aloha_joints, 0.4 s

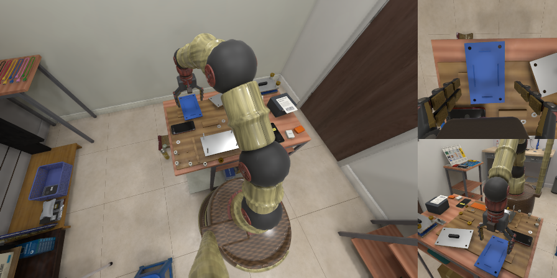R joints -14 26 20 77 0 56 9, 672 157 74, 0 0 -100, 8 -100 0, 127. Torso joints 108. Camera 42 180 761, 46 -10 -88, -21 -98 0
[-0.240, 0.449, 0.350, 1.352, -0.002, 0.984, 0.157, 0.96, 0.108]

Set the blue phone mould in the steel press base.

[-0.240, 0.455, 0.354, 1.351, -0.001, 0.976, 0.157, 0.96, 0.108]
